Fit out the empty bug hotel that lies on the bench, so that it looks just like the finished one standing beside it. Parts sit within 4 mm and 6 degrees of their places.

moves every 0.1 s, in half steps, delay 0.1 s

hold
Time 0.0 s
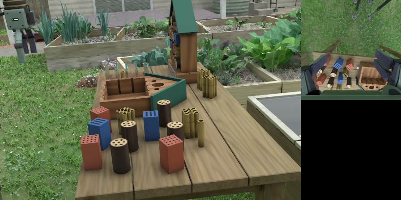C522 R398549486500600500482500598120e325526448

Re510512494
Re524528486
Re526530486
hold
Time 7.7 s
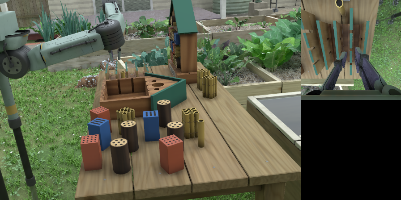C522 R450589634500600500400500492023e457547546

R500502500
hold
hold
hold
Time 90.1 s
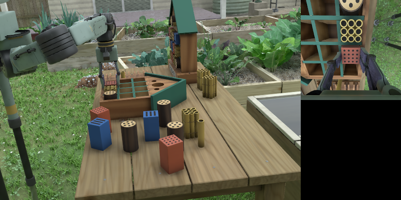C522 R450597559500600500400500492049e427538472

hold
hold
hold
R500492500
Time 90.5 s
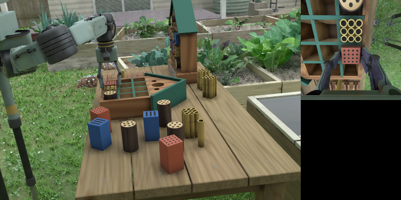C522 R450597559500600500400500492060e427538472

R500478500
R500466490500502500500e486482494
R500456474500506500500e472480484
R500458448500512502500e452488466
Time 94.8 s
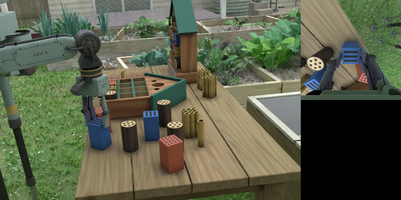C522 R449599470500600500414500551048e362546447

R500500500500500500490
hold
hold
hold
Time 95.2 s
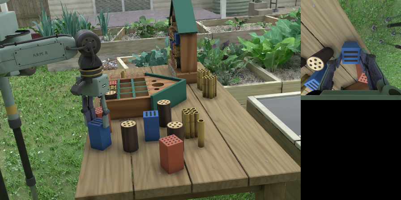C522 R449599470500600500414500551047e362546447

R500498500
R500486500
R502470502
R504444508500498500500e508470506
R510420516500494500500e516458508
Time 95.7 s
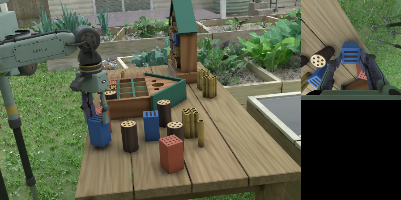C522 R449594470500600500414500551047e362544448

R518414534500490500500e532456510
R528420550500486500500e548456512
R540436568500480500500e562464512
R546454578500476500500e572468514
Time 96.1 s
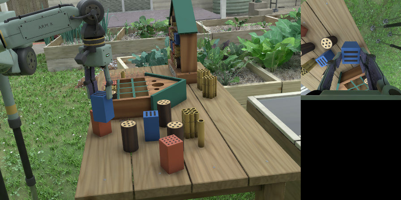C522 R454577478500600500410500543047e369535450

R548472586500476500500e576476516
R550482590500474500500e582482520
R550492590500474500500e584488522
R552498592502474500500e586492526
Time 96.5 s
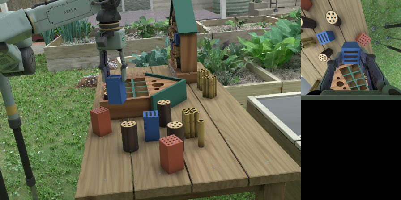C522 R465571497499600499403500525047e386529454

R552502592502474498500e584494532
R552504592500472498500e582494536
R552506590500474498500e582498540
R548512586502474500500e580502542
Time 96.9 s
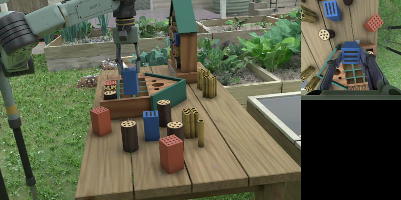C522 R476571517500600499400500505047e404527461

R538518566502480500500
R526522544500488498500
R512520520500494498500
R502516506
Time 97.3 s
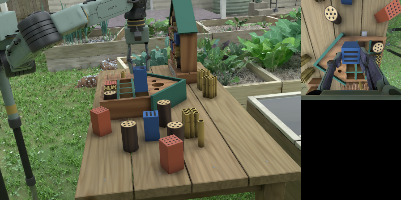C522 R483575530500600500400500493047e418529468

R500510500
hold
R500502500
hold
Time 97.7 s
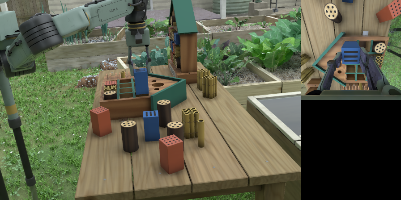C522 R483577530500600500400500492047e419530468

hold
hold
R498508502
R498516504
R500524502
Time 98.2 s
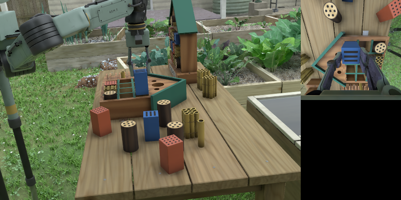C522 R483579531500600500400500492047e419530468

R500528500e500508496
R500540500e498512494
R500552500e500520492
R500558500e502528490
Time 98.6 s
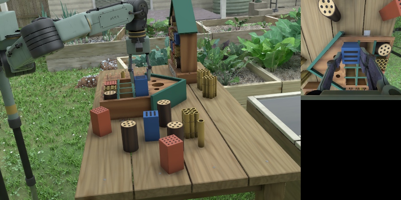C522 R483586531500600500400500492047e419533467

R500552500e504522494
R500538500
R500522500
R500510500
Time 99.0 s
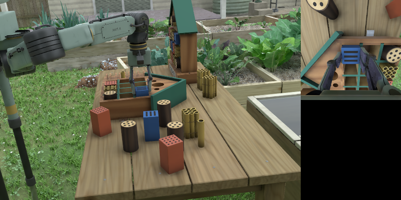C522 R483596531500600500400500492047e420538466

hold
hold
R500500500500500500512
hold
hold
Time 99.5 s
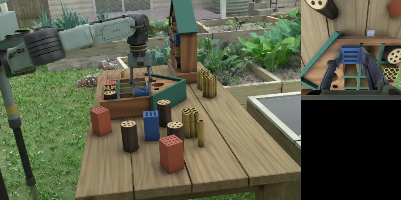C522 R483597531500600500400500492048e420538466

hold
hold
hold
R500492500
R500478500
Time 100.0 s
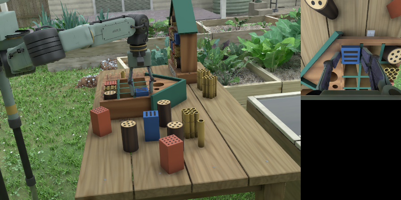C522 R483597531500600500400500492060e420538466

R502466490500498500500
R508458472500496500500
R518460446500492500500e480488490
R526468418500486500500e474496484
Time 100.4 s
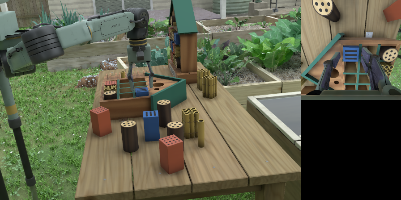C522 R484590528500600500400500491060e419536466

R532478400500482500500e472506480
R534488396500482500500e478512482
R534494394500482500500e484514486
R534498396500482500500e490514490
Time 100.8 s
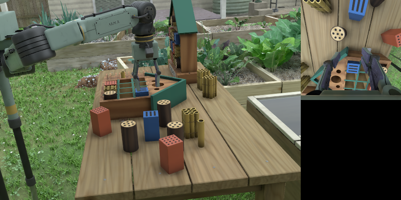C522 R490585509500600500402500479060e414537462

R534500396498482498500e494512492
R534500394498482498500e500510496
R534502396498482500500e504512500
R534504396498480500500e512512504
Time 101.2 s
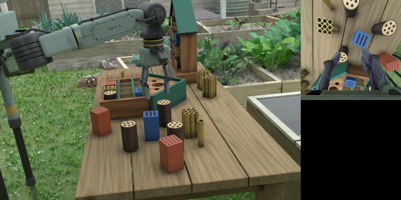C522 R498585483500600501406500465060e413541460

R534504396498482500500e516510508
R534506400498482498500e524508512
R530508416498484498500e526506514
R522512438498490498500
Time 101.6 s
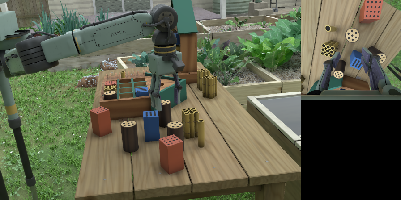C522 R505585464499600501412500453060e417542462

R514514466498494498500
R506516486
R502514498
R500508500
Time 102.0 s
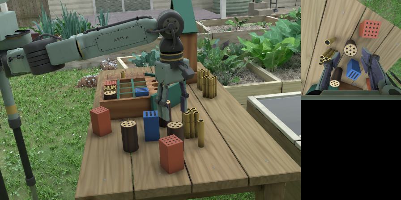C522 R508588455500600501414500448060e420544464

hold
hold
R502510502
R502520502
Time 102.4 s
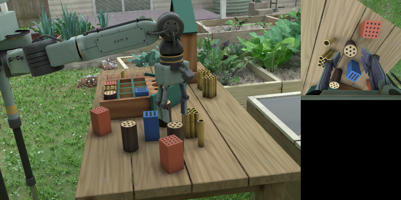C522 R508589455500600500414500449060e419545463

R502534502
R500542500
R500538500
R500526500e500504498
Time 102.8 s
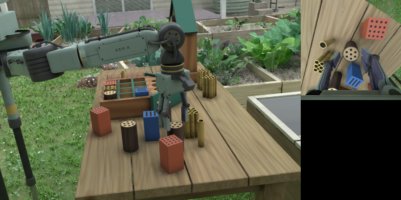C522 R508597455500600500414500449060e419548462

Re500496500
R500502498
hold
hold
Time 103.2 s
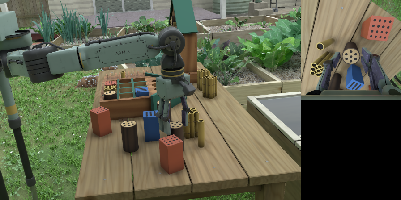C522 R508599455500600500414500449060e419549462

R500500500500500500460
R500500500500500500460
R500500500500500500460
R500500500500500500460
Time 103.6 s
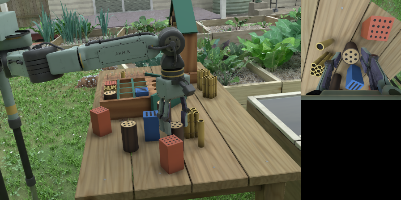C522 R508599455500600500414500449049e419549462

R500500500500500500460
R500500500500500500490
R500500500500500500490
R500500500500500500490
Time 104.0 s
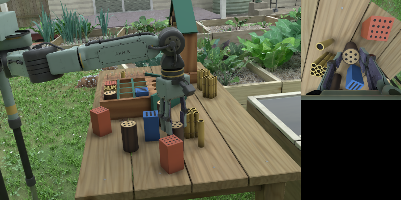C522 R508599455500600500414500449047e419549462

hold
hold
R500498500
R500486502
R500468502
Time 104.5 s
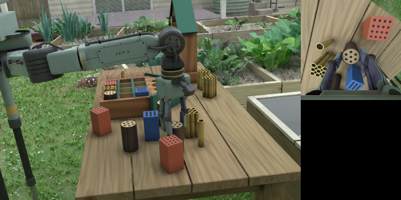C522 R508599455500600500414500449047e419549462

R496440510500502500500
R494420522500504500500
R488414542500506502500e496454510
R482420562500508502500e492454508
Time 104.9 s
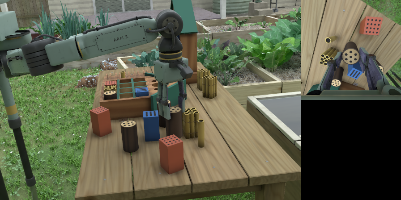C522 R507585458500600500413500450047e419544463

R478438578500510500500e486462502
R474454590500514500500e484472500
R472468596502514502500e486480500
R472480604502514502500e490484502
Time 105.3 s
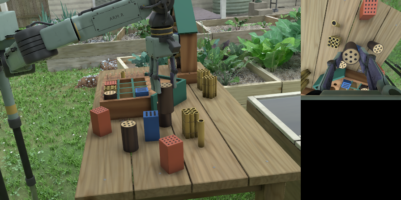C522 R502573476500600499409500458047e416536464

R472490602502516500500e498484504
R470496604502516500500e502486506
R470498604502516502500e504488508
R472500604502514502500e510486512
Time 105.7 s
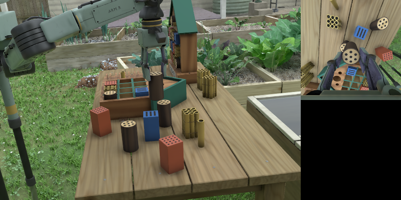C522 R495571500500600499405500470047e415531465

R472500604502514500500e514486516
R472500604500514500500e514484518
R470502606500516500500e522484524
R472504604502516500500e524484526
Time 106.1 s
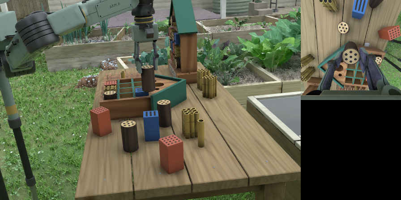C522 R489571520500600499402500479047e417529468

R472508600502514502500e526484528
R472510594502514502500e534500528
R478516576502510500500e536520520
R488520550500506500500e528524512
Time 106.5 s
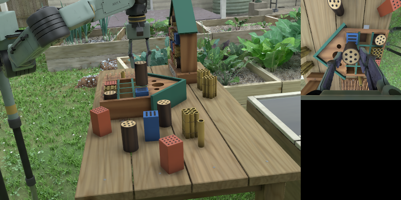C522 R483573541500600500400500490047e423526474

R494520524500504500500
R498518508
R500510500502500500500
R500504498
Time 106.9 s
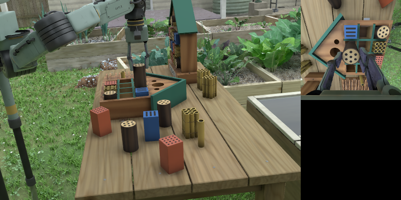C522 R482577546500600500400500492047e427530475

hold
R500500500
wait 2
R500508502
R500518502
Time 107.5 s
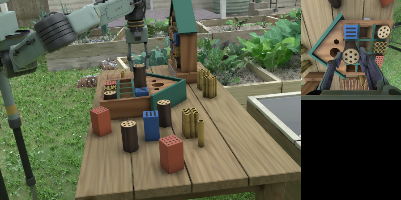C522 R482577546500600500400500492047e427530475

R500524502
R500526500
R500540500e502512496
R500554500e502518494
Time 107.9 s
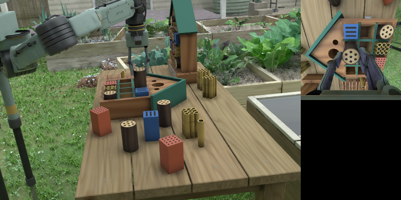C522 R482582546500600500400500492047e428533475

R500558500e504524492
R500554500e504522494
R500538500e504518496
R498524500e502512498
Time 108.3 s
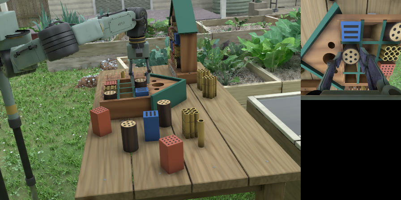C522 R482594546500600500400500492047e429537473

R500510500e502506500
hold
hold
R500500500500500500513
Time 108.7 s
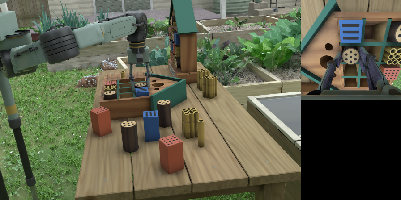C522 R482597546500600500400500492047e429539473

hold
hold
hold
hold
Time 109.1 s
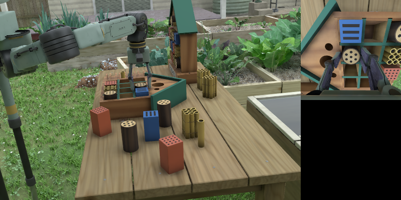C522 R482597546500600500400500492059e429539473

hold
R500492500
R500480500
R504466492500498500500
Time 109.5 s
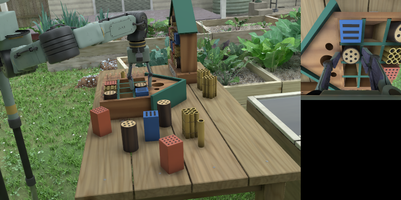C522 R482596546500600500400500492060e429539473

R508454480500494500500
R518454460500486500500e484484492
R530466434500478500500e478492484
R538480416500474500500e478508478
